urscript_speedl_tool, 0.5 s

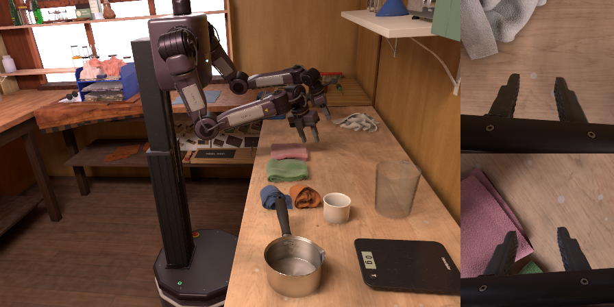R 285 544 1277, 32 95 6, 77 -22 -60, 46. L 430 550 1564, 41 91 -3, -19 6 -98, 41. Base. Camera 1514, -3 42 91, 100 7 0

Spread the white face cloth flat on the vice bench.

speedl(in_tool([0.020, 0.018, 0.025, 0.09, -0.02, 0.22]), a=5) # right
rq_move(141) # right
speedl(in_tool([0.070, -0.037, 0.088, 0.12, 0.03, -0.50]), a=5) # left
rq_move(161) # left
set_base([0.000, 0.000, 0.000])
